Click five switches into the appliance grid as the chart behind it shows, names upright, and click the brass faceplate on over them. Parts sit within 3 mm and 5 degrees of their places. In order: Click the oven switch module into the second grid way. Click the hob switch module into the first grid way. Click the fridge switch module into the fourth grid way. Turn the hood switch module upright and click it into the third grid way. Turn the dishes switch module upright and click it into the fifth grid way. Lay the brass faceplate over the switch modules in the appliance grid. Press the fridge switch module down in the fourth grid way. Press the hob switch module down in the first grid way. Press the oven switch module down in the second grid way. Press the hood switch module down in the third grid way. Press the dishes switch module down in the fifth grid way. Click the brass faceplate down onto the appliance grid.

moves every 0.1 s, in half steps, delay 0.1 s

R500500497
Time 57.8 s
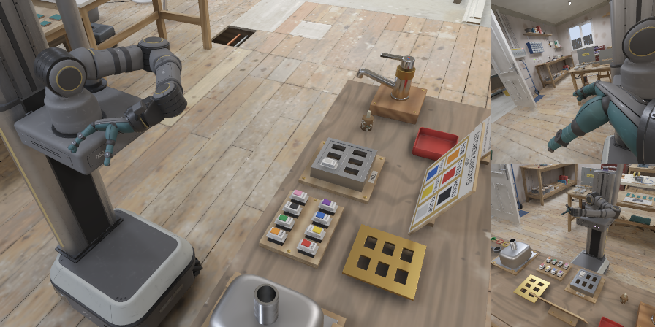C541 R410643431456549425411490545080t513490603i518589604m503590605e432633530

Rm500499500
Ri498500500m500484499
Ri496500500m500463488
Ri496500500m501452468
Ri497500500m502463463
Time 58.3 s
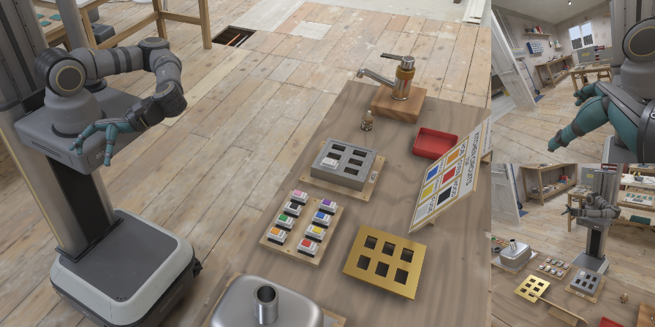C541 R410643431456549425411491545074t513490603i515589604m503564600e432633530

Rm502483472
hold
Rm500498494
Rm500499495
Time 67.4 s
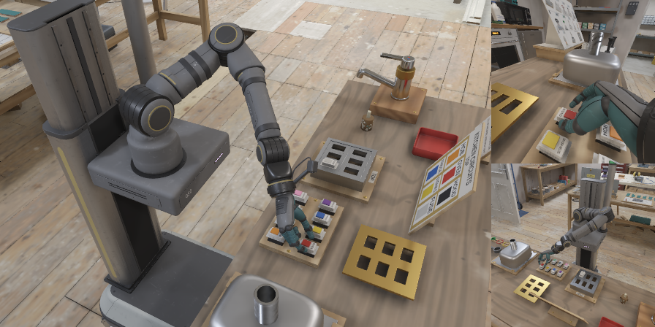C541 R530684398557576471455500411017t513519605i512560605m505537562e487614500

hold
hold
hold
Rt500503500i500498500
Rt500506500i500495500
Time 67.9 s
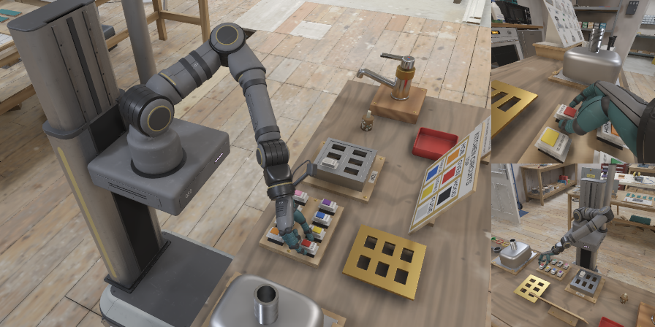C541 R530685398557576471455500411017t513519605i512560605m505537562e488613499

hold
Rt500505500i500495500
Rt500504500i500495500
Rt500503499i501497499
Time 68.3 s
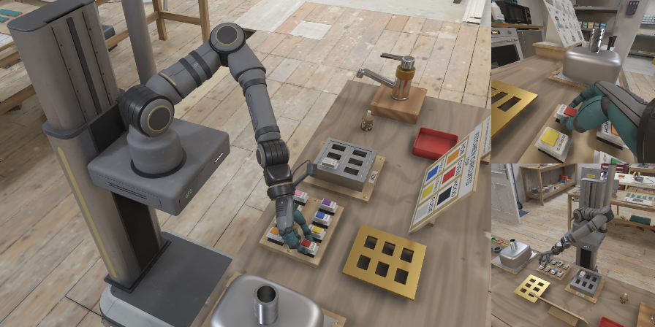C541 R530685398557576471455500411010t513524605i513556605m505536562e488613499

Rt501509497i502491497m500500498
Rt501515495i502486495m500500497
R501496499t501515495i502485495
R501474499t501515495m500500497
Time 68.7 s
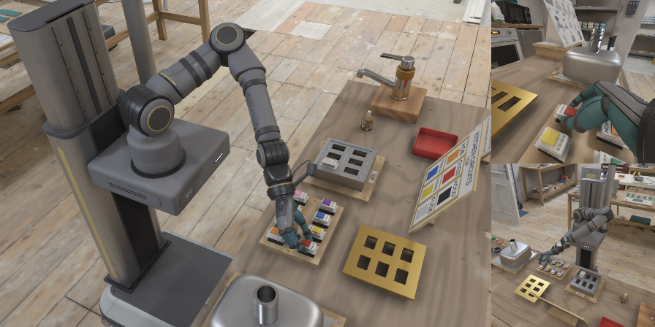C541 R530685398557576471455500411008t513525604i513554605m505537560e488613499

R501448499m500500497
R503420506
R510406518i502485495m500500497
R529422548e465550558
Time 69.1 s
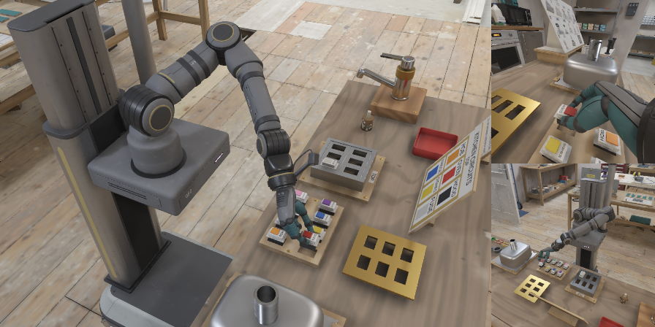C541 R530676398557576471455500411007t513525604i513555605m505537557e485614503

R546448576
R559474597m500500498
R562486603
R563492604
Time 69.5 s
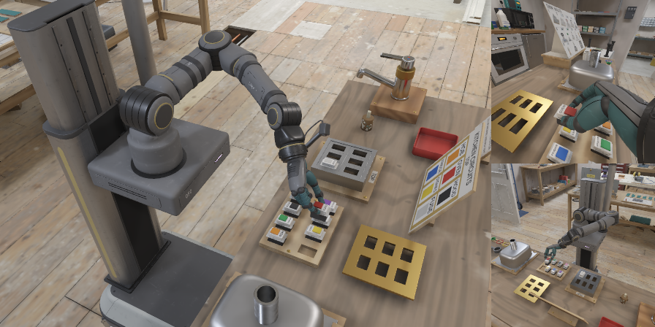C541 R538667412557576471455500411007t513525604i513554605m505537554e479623513

R563494604m500501499
R563496604
R562498603
R562500603e492534509
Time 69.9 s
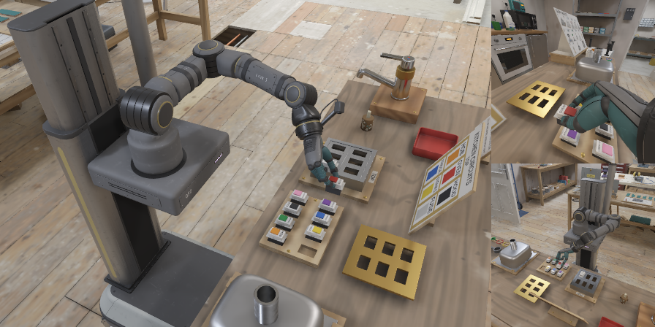C541 R549666430557576470454500411008t513525604i513554605m505538553e473632519

R562502603
R562504606
R563506604
R560508601
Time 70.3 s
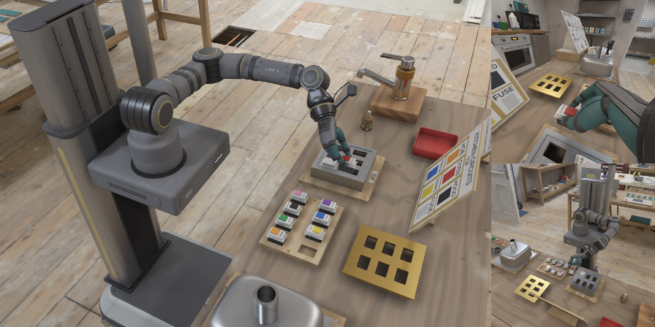C541 R560666449557576470454500411008t513525604i513554605m505538553e472638520

R556514591
R537528562
R519540530
R504534507
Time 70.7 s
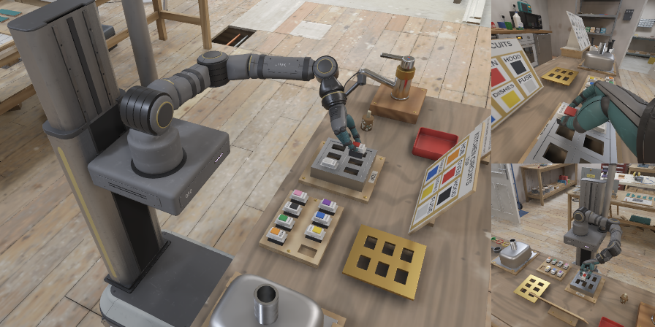C541 R569670464557576470454499411008t513525604i513554605m505538553e475640518

hold
hold
R500500497
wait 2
R501502499497500503500
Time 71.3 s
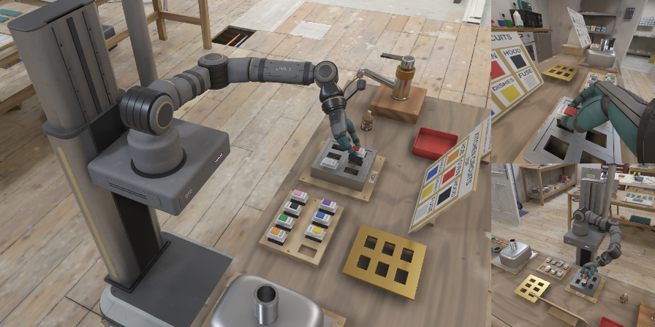C541 R569673464557576471455500411008t513525604i513554605m505538553e475641517

R501506499494500503500
R501512499e504518496
R501516499
R501518499
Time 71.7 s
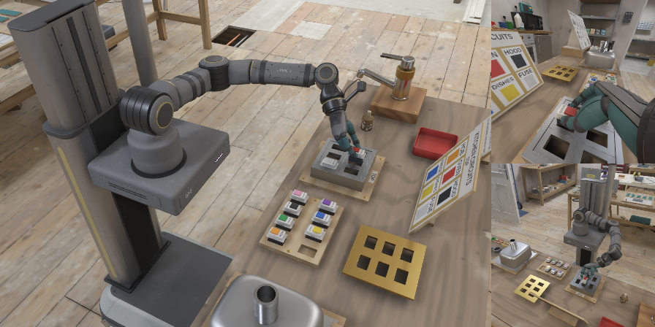C541 R569674464556576469455497411008t513525604i513554605m505538553e476643517

R500518497
R500512497
hold
hold
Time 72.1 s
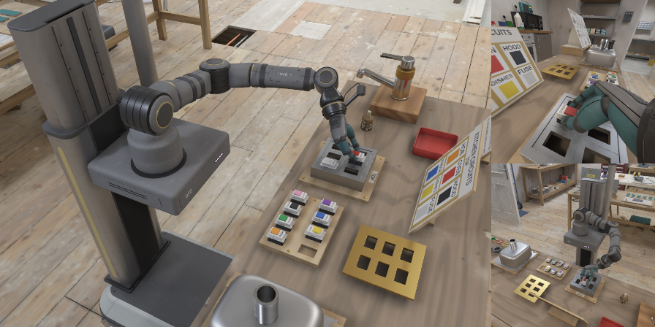C541 R569677464557576469455497411008t513525604i513554605m505538553e476645517

R500510497t501518494i503481494
R500518497t503528488i505472487
R503526497t503531485i506469484
R506530497t503532485i506469484
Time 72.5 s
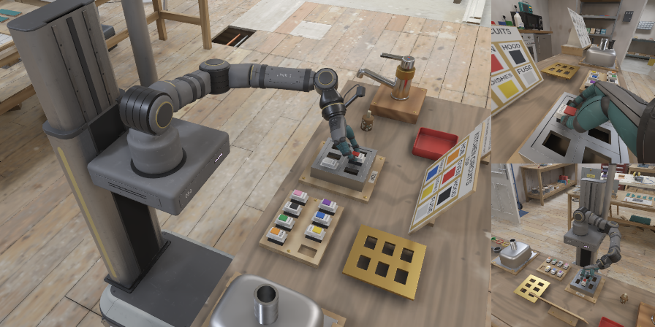C541 R569678464557576469455497411007t514526604i513554605m505538553e476645517

R507528496
R507532496
R507532496
hold
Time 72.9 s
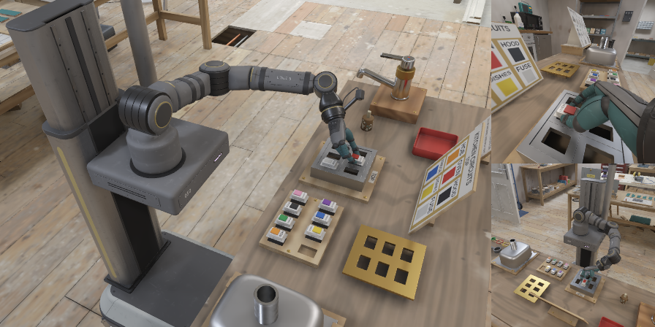C541 R569681464557576468454497411007t515526604i514554605m505538553e476646516

hold
R507514496
R506506497
R503500497
R501494499
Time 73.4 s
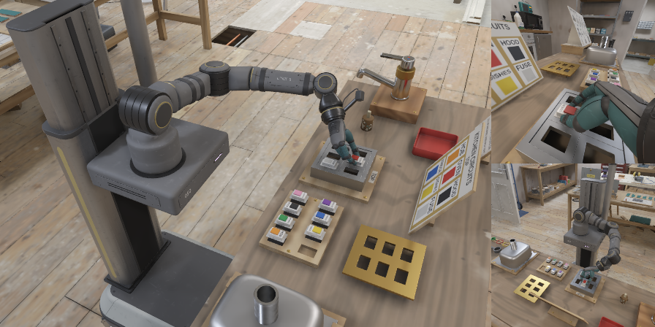C541 R569681464557576468455497411007t515526604i514554605m505538553e476646516

R500494500
R500494500
hold
hold
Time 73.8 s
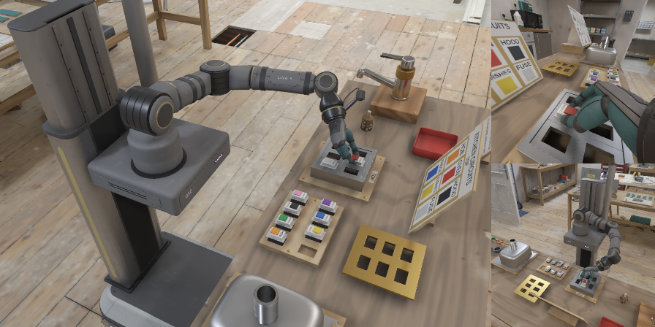C541 R569681464556577469455497411007t514527604i513554605m505538553e476646517

Rt502517494i503483494
Rt501500500i500499500
Rt500499500i500501500
Rt500498500i500501500
Rt500498500i500501500
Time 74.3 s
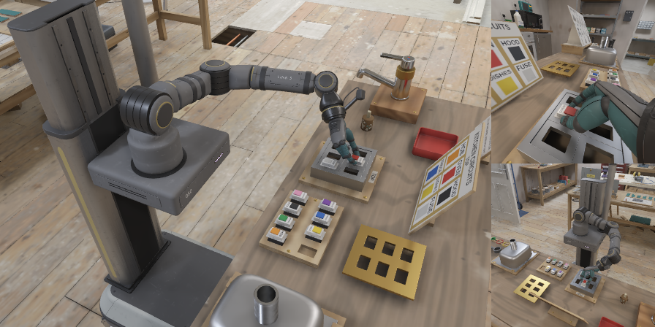C541 R570680464556576469455497411010t513525604i513557606m505538553e476646517

Rt500498500i500502500
Rt500494500i500504500m500499503
Rt500495500m500499506
R500500497i500502500m500499506
Ri500499500m500500505
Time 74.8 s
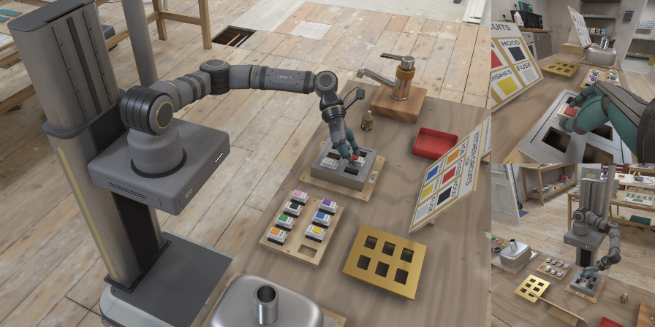C541 R569680465556576469455497411016t513520604i513560606m505537556e476646517

R500486497i500499500m500500504
R500464497503500500500
R484452482504502501500e493480507
R457458455507502501500
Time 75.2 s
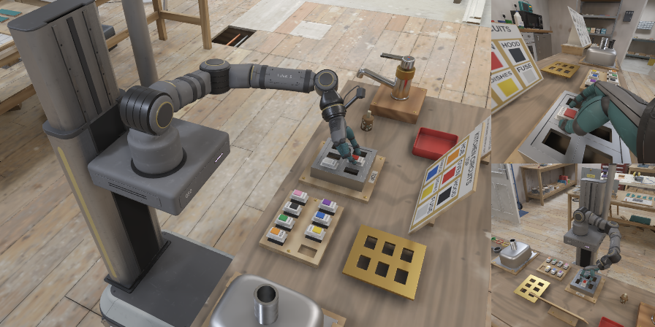C541 R570678464556576469455497411017t513519604i513560606m505536561e476644517

R432472427506500503500
R417482413504500504500
R413488409503500506500
R413492409e475478514
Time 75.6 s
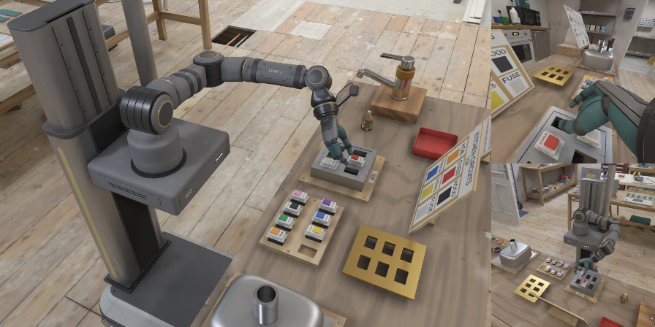C541 R560672454555578472454500411017t513519604i513560606m505536562e471640520

R413494409501500504500e479480513
R413496409501500504500
R413496409501502504500
R413500409501502504500
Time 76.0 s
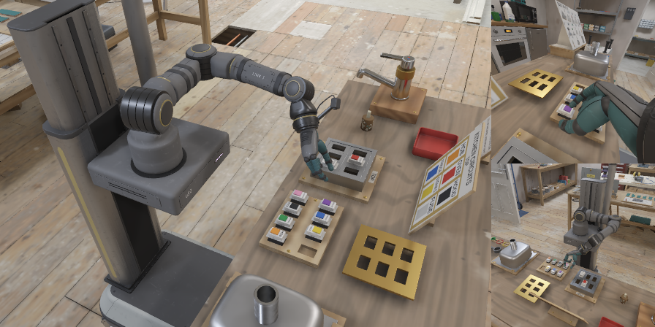C541 R545671439554580473455500411017t513519604i513560606m505536562e467636523

R414500410501502504500
R413504409503500506500
R413504409e524442476
R413506409501500504500
